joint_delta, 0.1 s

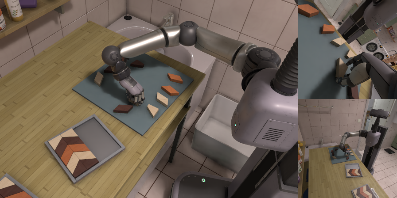R joints 86 36 87 74 -59 -101 -117, 464 -119 827, 0 0 -100, -91 41 0, 27, tips 13 10 105, 13 63 105, 5 37 62, -9 34 55. Torso joints 686. Base. Camera 350 564 1618, 6 -66 -75, -98 -18 8

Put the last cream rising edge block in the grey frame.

R515502504503511489511484t501512498i501489498m500500498r500500498
